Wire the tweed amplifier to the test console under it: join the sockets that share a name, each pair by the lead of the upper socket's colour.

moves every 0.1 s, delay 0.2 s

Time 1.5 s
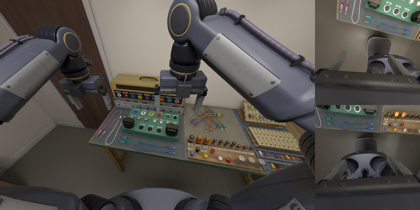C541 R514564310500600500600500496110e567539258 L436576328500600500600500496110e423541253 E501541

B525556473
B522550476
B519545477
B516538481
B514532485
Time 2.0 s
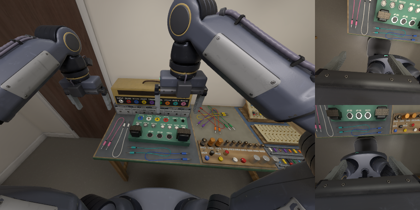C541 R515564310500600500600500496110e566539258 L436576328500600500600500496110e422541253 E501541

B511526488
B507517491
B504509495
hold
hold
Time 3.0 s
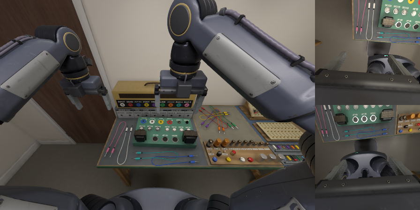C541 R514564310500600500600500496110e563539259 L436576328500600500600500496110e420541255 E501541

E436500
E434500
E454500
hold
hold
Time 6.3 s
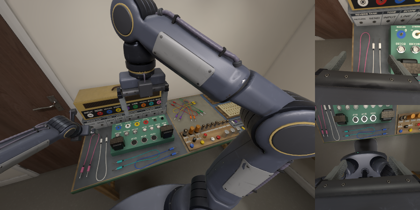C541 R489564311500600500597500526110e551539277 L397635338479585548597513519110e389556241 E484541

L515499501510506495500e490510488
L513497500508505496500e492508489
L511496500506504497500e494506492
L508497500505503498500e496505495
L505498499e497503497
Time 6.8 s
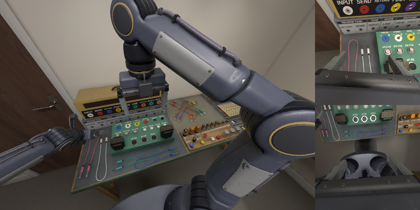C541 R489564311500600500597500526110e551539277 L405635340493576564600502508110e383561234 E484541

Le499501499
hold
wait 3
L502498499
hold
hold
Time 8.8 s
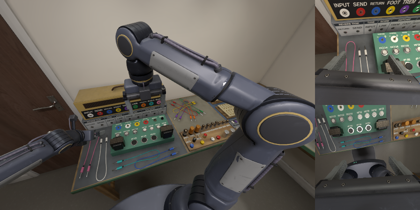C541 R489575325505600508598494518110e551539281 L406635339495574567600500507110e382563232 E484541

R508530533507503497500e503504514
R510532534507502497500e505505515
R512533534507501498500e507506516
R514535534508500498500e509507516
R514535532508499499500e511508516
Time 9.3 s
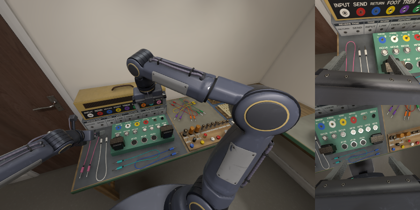C541 R494592343511598518598487512110e552542289 L406634339495574567600500507110e382563232 E484541

R515534530508498500500e513510516
R516534528507497500500e515510515
R515533526507495501500e516511514
R513531523507494502500e518511512
R513529519507494503500e520512510
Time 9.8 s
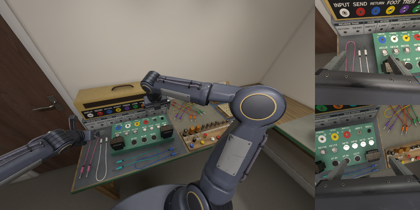C541 R502612360512594532598483513110e558547297 L406635339495574567600500507110e382563232 E484541

R512526516507494504500e521512508
R510523512507494505500e522512507
R509521510507493505500e523512505
R507518507507492506500e522512502
R505515504506492506500e523512501
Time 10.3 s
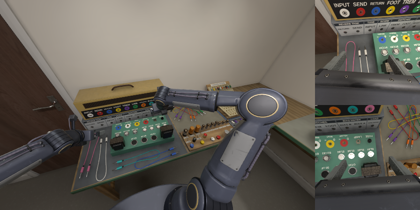C541 R508627370501589545596487523110e569553302 L406634339495574567600500507110e382563232 E484541

R504511501506493506500e521511499
R503508499506493506500e520510497
R502506498505493506500e519510496
R501504497505494506500e517509495
R501503496505495505500e516508495
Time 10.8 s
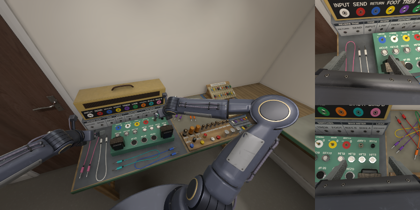C541 R510634371484583554593494536110e581559302 L406635339495574567600500507110e382563232 E484541

R501501496504495504500e514507495
R501500496504495504500e512506495
R500499495503497503500e509505495
R500499496502498503500e507504496
R500499497502498502500e505503497
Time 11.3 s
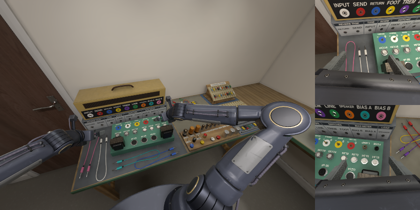C541 R510635370472576558590499544110e589563299 L406635339495574567600500507110e382563232 E484541

hold
hold
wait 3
R501499498
hold
hold
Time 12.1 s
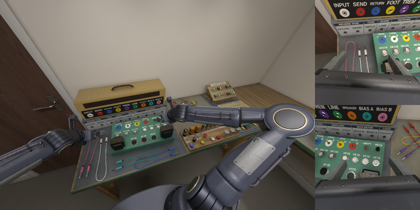C541 R510635369469574559589500546110e591564297 L406634339495574567600500507110e382562232 E484541

hold
R500500489500498500500
R498503479500495500500
R486508471499489500500
R471513468498482500460e503511514
R463517467498478499460e501518527
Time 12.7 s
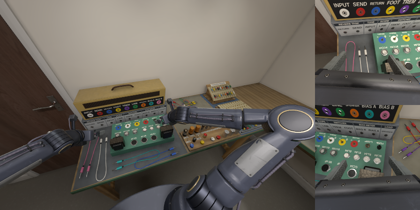C541 R509635364467574558587500549110e592562294 L406634339495574567600500507110e382562232 E484541

R461518467499477499460e497521533
R460518466499476499500e492522535
R461518467499477498500e487522536
R461518467499477498500e482523538
R462517467499477498500e478524538
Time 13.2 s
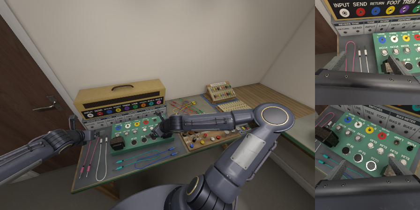C541 R490644348449576540561500579110e591571307 L406635339495574567600500507110e382563232 E484541

R462518466499476498460
R462518466499476499460
R462517467499476499460
R463517467500477498460e460526530
R463518466500477498463e455527527
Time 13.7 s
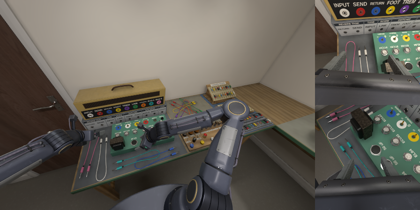C541 R468655330440579513521500598070e578584328 L406635339495574567600500507110e382562232 E484541

R464518467500477498500e455527523
R468517471501479499500e456526517
R473517474501482499500e461524513
R483516482500488499500
R493514492500494499500
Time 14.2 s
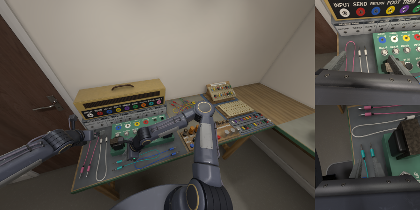C541 R448664313443581487478500598028e555598342 L406634339495574567600500507110e382562232 E484541

R499508498
hold
R501499499
hold
R500500499
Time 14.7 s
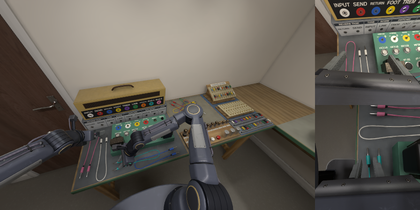C541 R443671309446582481467500594028e547604344 L406635339495574567600500507110e382562232 E484541

R497509499
R495518499500501501500
R496523499
R498523499e493514502
R500520498e496514502
R501513499e497510501
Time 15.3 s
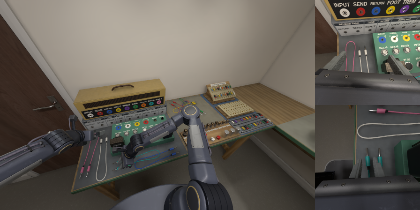C541 R441678308445582481467500595028e544607345 L406635339495574567600500507110e382562232 E484541

R501505500e500506501
R501502500e499502500
Re499501500
R501502500500500499472
hold
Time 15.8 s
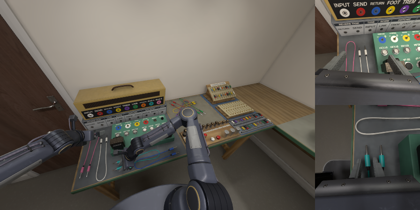C541 R441683308445581481467500595028e543611346 L406635339495574567600500507110e382562232 E484541

hold
hold
hold
hold
hold
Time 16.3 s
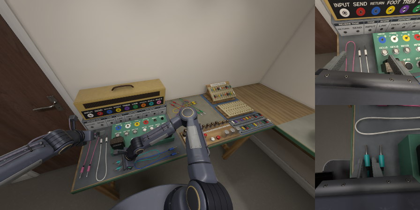C541 R441683309445582481467500595014e543611346 L406635339495574567600500507110e382563232 E484541

hold
R503491498500501501500
R506477498499501502500
R509461498499502503500e520480496
R511452498499503504500e525478494
R511447499499503504500e526476492
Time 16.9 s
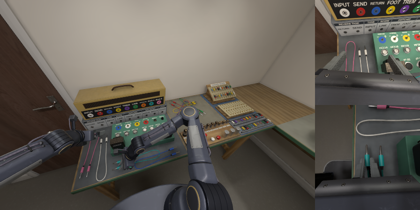C541 R442679308444581481468500595012e545608345 L406635339495574567600500507110e382562232 E484541

R511445500498503505500e528477490
R511445501498503505500e527478488
R511445501499504505500e525480487
R511445501499504505500e524483487
R511447502499504504500e522485487
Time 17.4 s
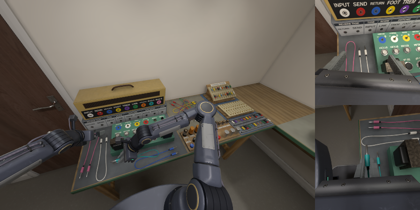C541 R448650308437575483474500597012e559595340 L406634339495574567600500507110e382562232 E484541

R511445503498504504500e521487487
R510445502498504505500e519488487
R510445502499505505500e517488487
R510445503500505505500
R509445503499504505500
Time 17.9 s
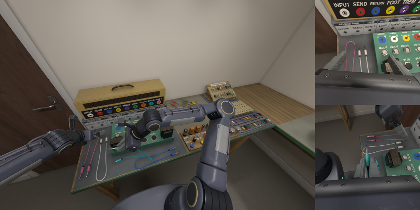C541 R453621309429570487482500598012e571586332 L406634339495574567600500507110e382562232 E484541

R508445503499504505500
R507446503499505506500e505489490
R506444504500505506500e502489491
R504444505500505506500e499487491
R502444505500505506500e497484490
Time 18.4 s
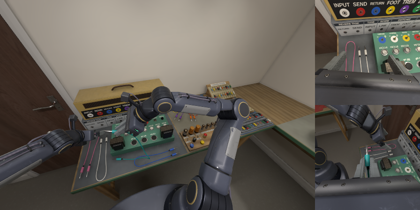C541 R458590311422562493491500600012e577579325 L406634339495574567600500507110e382562232 E484541

R501444505500505506500e495483490
R500444505500505507500e493482490
R499445506500505507500e491482490
R498445507500506507500e489482489
R496444510500507508500
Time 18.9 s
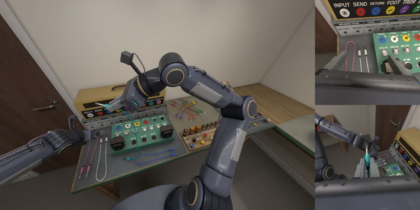C541 R459560315415553501501500600012e575570320 L406634339495574567600500507110e382562232 E484541

R494446515501507509500
R491450524501509509500
R487454532501512509500
R484463540502514510500e479489496
R482474545503514510500
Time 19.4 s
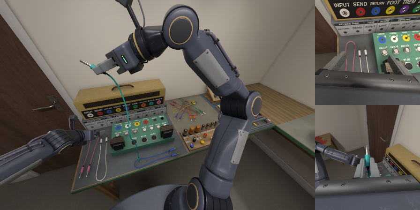C541 R456531323409540512514500599012e567560313 L406634339495574567600500507110e382562232 E484541

R480484551503515509500
R479492551503515508500
R479496551503515508500e478501507
R479498553504515507500e475503509
R481499550504515506500e473503508
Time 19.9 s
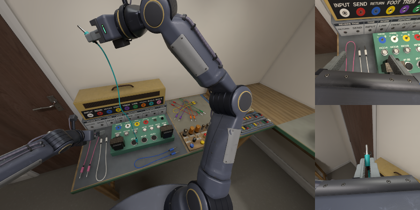C541 R446517349411525538539500592012e555555313 L406634339495574567600500507110e382562232 E484541

R483499545504513506500
R487499534503510505500
R491500522502507503500
R496500509
R500500502501501501500
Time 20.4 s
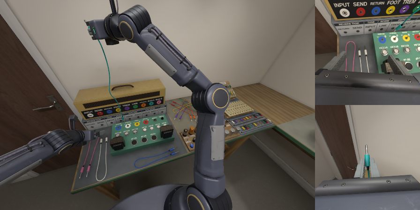C541 R437517374421512560560500580012e542557317 L406635339495574567600500507110e382562232 E484541

hold
hold
hold
hold
hold
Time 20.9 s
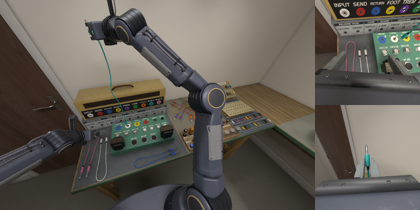C541 R435517377423510562563500578012e540557317 L406634339495574567600500507110e382562232 E484541

hold
hold
hold
hold
hold
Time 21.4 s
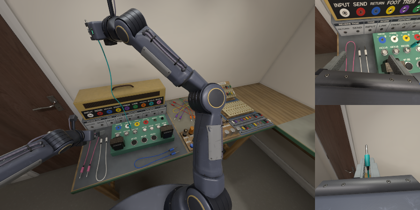C541 R435517377423510562563500578012e540557317 L406635339495574567600500507110e382562232 E484541

hold
hold
hold
hold
hold
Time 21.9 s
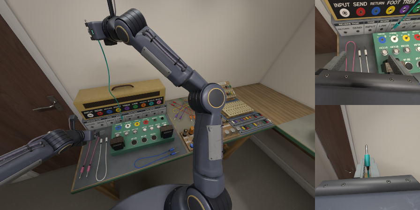C541 R435517377423510562563500578012e540557317 L406635339495574567600500507110e382562232 E484541

hold
hold
hold
hold
hold
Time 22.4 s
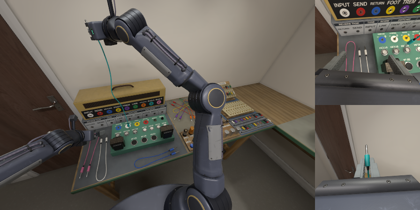C541 R435517377423510562563500578012e540557317 L406635339495574567600500507110e382562232 E484541

hold
hold
hold
hold
hold
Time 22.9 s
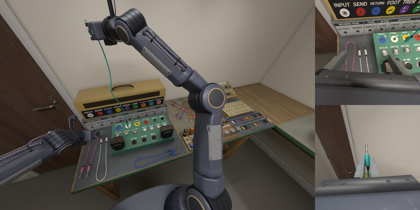C541 R435517377423510562563500578012e540557317 L406635339495574567600500507110e382562232 E484541

hold
hold
hold
hold
hold
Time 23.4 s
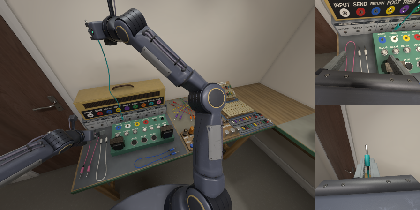C541 R435517377423510562563500578012e540557317 L406635339495574567600500507110e382562232 E484541

hold
hold
hold
hold
hold
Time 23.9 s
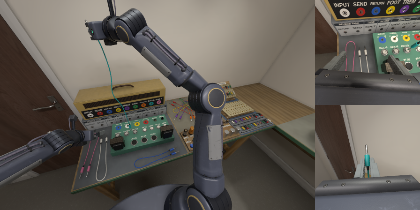C541 R435517377423510562563500578012e540557317 L406635339495574567600500507110e382562232 E484541

hold
hold
hold
hold
hold
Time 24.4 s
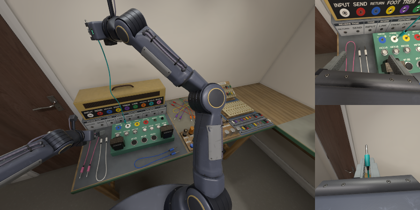C541 R435517377423510562563500578012e540557317 L406635339495574567600500507110e382562232 E484541

hold
hold
hold
hold
hold
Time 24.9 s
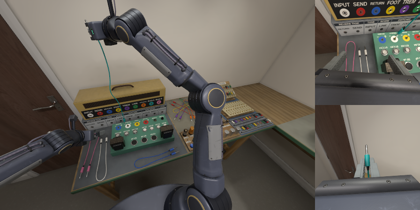C541 R435517377423510562563500578012e540557317 L406635339495574567600500507110e382562232 E484541

hold
hold
hold
hold
hold
